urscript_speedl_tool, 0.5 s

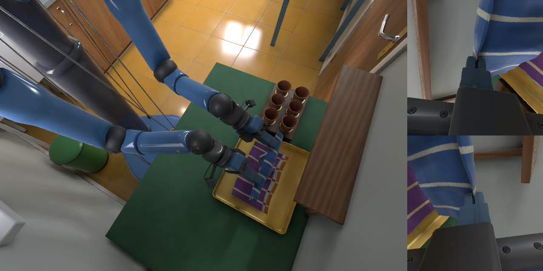R 121 629 101, 77 48 -42, 42 -88 -23, 2. L 186 630 220, 77 48 -42, -42 88 22, 2. Base. Camera 796, -7 92 38, 100 8 0

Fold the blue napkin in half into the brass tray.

speedl(in_tool([-0.001, 0.021, 0.089, -0.15, 0.00, 0.00]), a=5) # right
rq_move(247) # right
speedl(in_tool([0.000, -0.022, 0.089, 0.16, 0.00, 0.00]), a=5) # left
rq_move(247) # left
set_base([0.000, 0.000, 0.000])
